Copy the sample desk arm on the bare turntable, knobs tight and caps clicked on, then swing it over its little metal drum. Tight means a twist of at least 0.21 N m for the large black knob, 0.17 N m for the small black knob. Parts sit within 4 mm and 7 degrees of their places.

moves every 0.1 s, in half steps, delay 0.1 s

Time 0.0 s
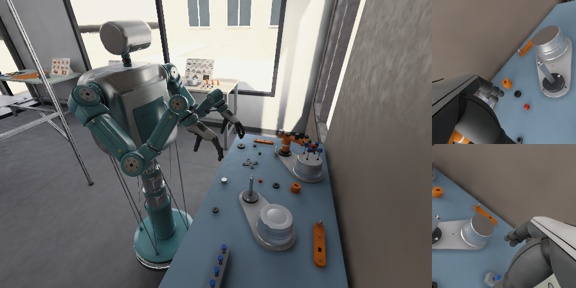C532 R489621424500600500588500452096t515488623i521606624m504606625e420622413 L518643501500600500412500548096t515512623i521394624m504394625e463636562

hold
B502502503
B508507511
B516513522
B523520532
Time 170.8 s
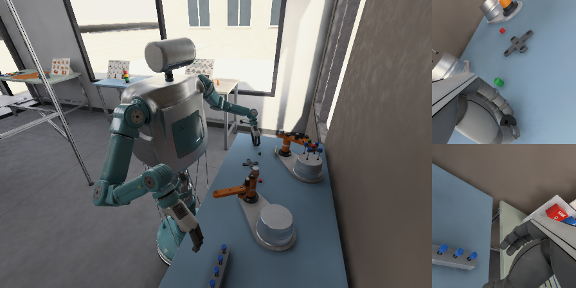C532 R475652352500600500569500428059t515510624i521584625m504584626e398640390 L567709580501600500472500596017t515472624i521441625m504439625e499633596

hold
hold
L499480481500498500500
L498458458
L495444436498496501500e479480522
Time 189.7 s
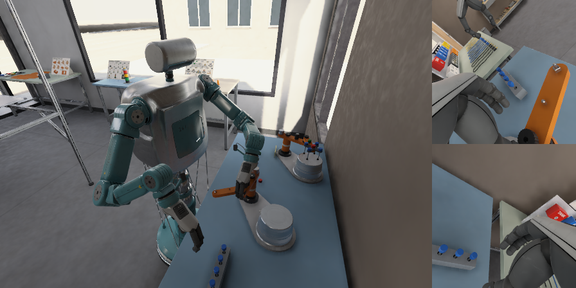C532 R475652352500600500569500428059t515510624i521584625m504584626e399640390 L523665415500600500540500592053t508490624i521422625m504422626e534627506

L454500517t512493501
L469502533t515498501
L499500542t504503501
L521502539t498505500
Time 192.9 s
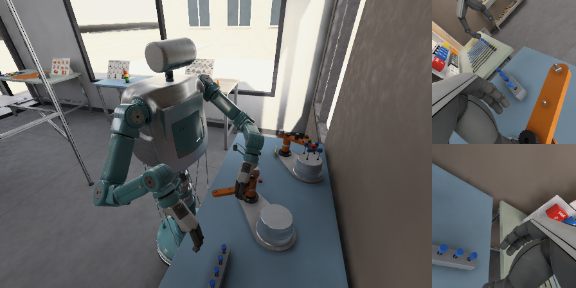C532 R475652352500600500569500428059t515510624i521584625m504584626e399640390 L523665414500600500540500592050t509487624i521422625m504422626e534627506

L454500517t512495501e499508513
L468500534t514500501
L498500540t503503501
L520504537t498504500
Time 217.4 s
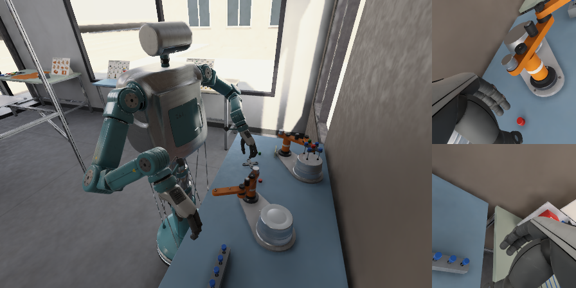C532 R475637352500600500569500428059t515510624i521584625m504584626e397622389 L541673497500600500438500579038t515480624i521427625m504427625e523610588

L541540593500494500500
L543542592500494500500
L545540591500494500500
L546540589500492500500
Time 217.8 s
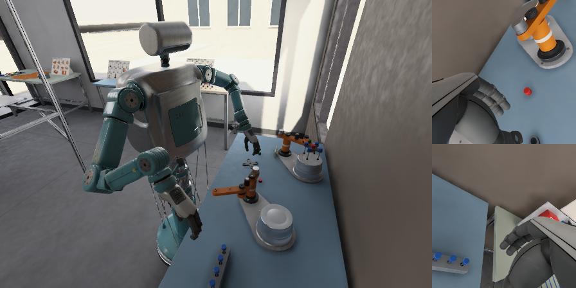C532 R475637352500600500569500428059t515510624i521584625m504584626e397622389 L550682516500600499435500576038t515480624i521427625m504427625e522598597

L550540587502492499500
L551540586502494499500
L552538588500494500500
L552540588500494500500
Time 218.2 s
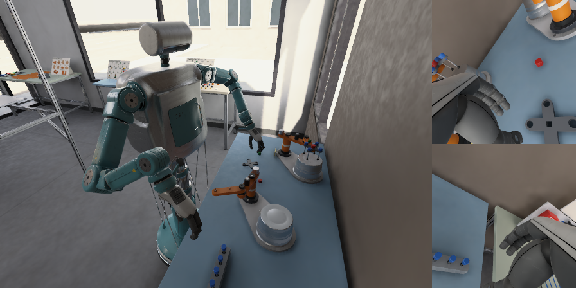C532 R475637352500600500569500428059t515510624i521584625m504584626e397622389 L560690535500600500431500573038t515480624i521427625m504427625e521593600

L551540582500494500500
L539538561502494499500
L527534540
L514522520
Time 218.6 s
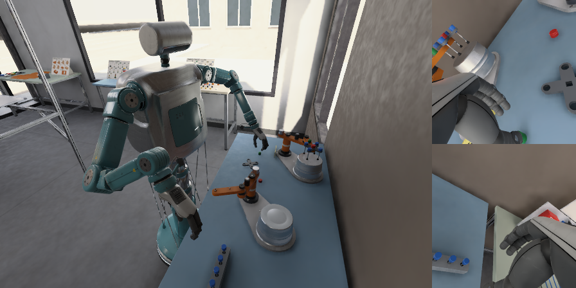C532 R475637352500600500569500428059t515510624i521584625m504584626e397622389 L570698551500600500428500570038t515480624i521427625m504427625e521594599

hold
hold
hold
L500514500t500496500i500504500m500504500
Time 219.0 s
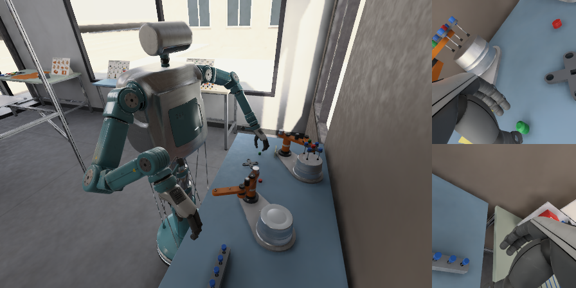C532 R475637352500600500569500428059t515510624i521584625m504584626e397622389 L572701554500600500428500569038t515480624i521427625m504427625e522596598

L500528500
L500536500t500496500i500504500
L501536502500498500500t500496500i500504500m500504500
L500530500i500504500m500504500
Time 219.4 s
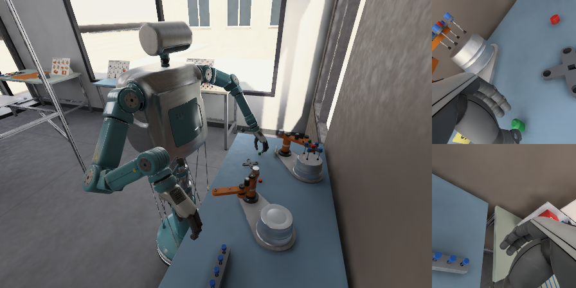C532 R475637352500600500569500428059t515510624i521584625m504584626e397622389 L572706554500600500428500570031t515476624i521431625m504431625e522600596

L500520500t500497500i500504500m500504500
L500510500t500497500i500504500m500504500
L500504500i500504500m500504500
Lt500497500i500504500m500504500
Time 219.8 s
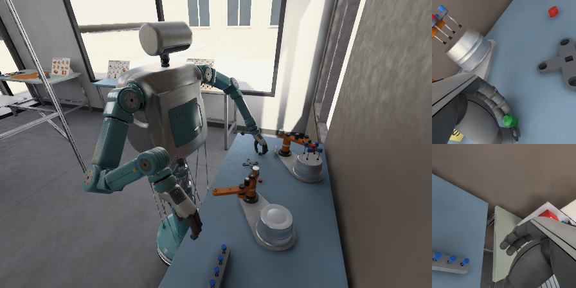C532 R475637352500600500569500428059t515510624i521584625m504584626e397622389 L572711554500600500428500569022t515473624i521435625m504435625e521604594

Lt500497500i501504500m500504500
Lt500497500i501504500m500504500
Lt500497500i500505500m500504500
Lt500496500i500505500m500504500
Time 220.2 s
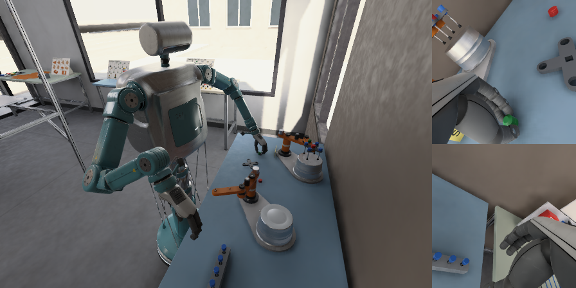C532 R475637352500600500569500428059t515510624i521584625m504584626e397622389 L572711554500600500428500569015t515470624i521440625m504440625e521604594

Lt500501500i500499500m500504500
L499498498m500504500
L490482492500502500500t500495499i499505499m500500499
L478466481500504500500t501485496i499511497m500502498
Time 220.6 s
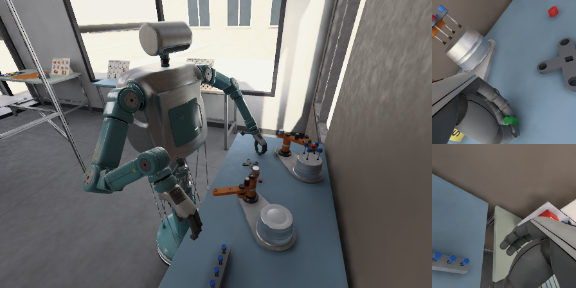C532 R475637352500600500569500428059t515510624i521584625m504584626e397622389 L572711554500600500428500569013t515470624i521441626m504443625e521604594

L455462458500508500500
L437464439498512501500t501485495i499511496m500504498
L426468430498512501500t502484495
L424468428499512498500t502482494i499513495m500505498
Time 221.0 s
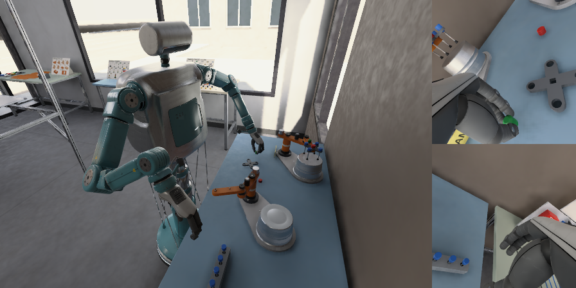C532 R475637352500600500569500428059t515510624i521584625m504584626e397622389 L563703546500600500431500573010t515468624i521443626m504443625e518600599

L426468427500514500500t502481494i499514495e490500507
L429468425500514500500t503479493i499515494m501506498
L433466422500514500500i499516493
L433468420498514501500m501506497
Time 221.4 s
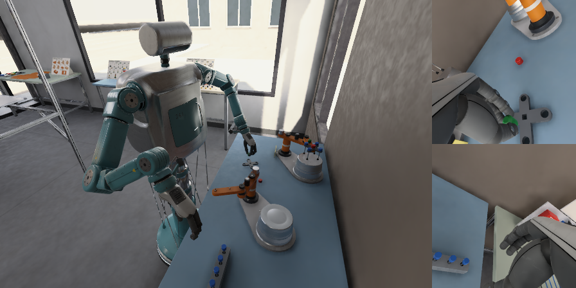C532 R475637352500600500569500428059t515510624i521584625m504584626e397622389 L548696531501600500439500579009t515467624i521443626m504444625e515600601

L438466419498514501500
L440466415498512501500
L443466413500514500500e506542469
L448466412500514500500
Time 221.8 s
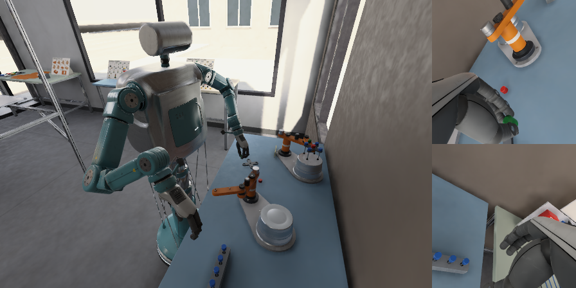C532 R475637352500600500569500428059t515510624i521584625m504584626e397622389 L534689513500600500446501584009t515468624i521443625m504444625e514607598

L453466409498514501500
L456466407499514503500
L460466406500514500500
L464466404500514500500
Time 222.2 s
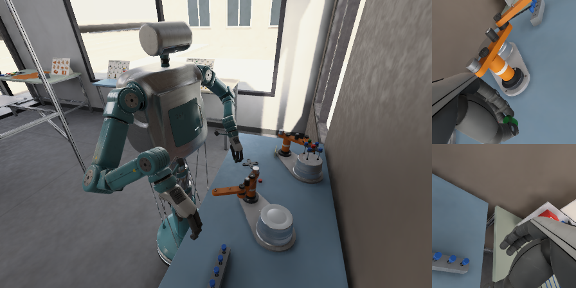C532 R475637352500600500569500428059t515510624i521584625m504584626e397622389 L524682494500600499455500590009t515468624i521443625m504444624e515618588

L465466403498514501500
L471466401500514500500
L476466400500514500500
L479466398500514500500
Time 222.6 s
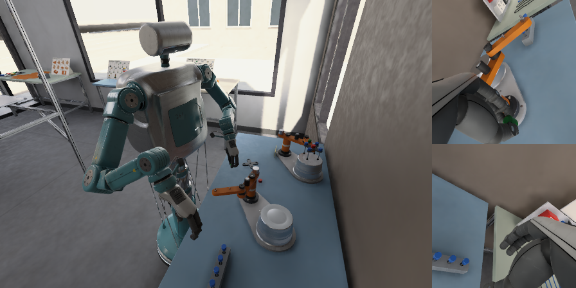C532 R475637352500600500569500428059t515510624i521584625m504584626e397622389 L516675474500600500465500594009t515468624i521443625m504444624e516630569

L482466399498512501500
L486466398498512501500
L491466397500514500500
L492468396500514500500e515486391
